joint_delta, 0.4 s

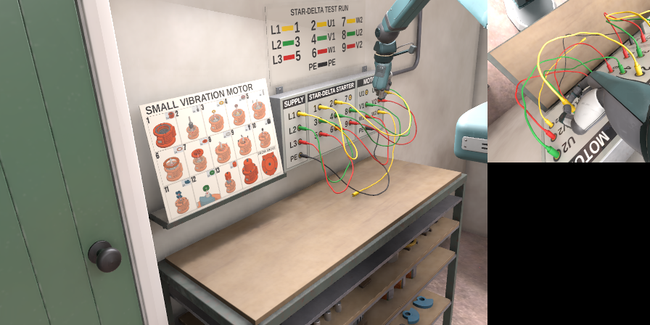R joints 30 46 77 44 -128, 602 -358 1172, 23 -68 -70, 2 72 -70, 0, tips 18 36 106, 18 57 108, 7 45 62. Torso joints 870. Camera -183 1025 1472, 72 -61 -33, -66 -74 -9

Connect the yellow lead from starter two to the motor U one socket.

R485556402539500500t501511495i502489494m500500500
